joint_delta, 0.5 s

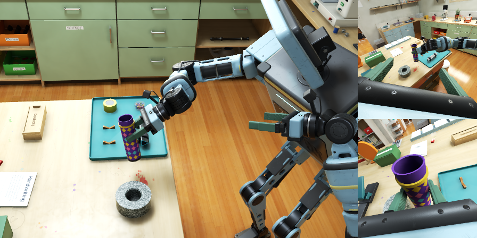R joints 93 42 -57 108 20 -81 -105, 674 -252 176, 85 -15 -51, -27 -94 -18, 48. L joints 98 39 -21 133 -96 76 2, 432 95 409, 47 -82 -32, -86 -36 -35, 110. Torso joints 354. Camera 1092 644 1091, -44 -63 -65, -85 52 6

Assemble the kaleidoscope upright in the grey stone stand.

R506496442535423537431496
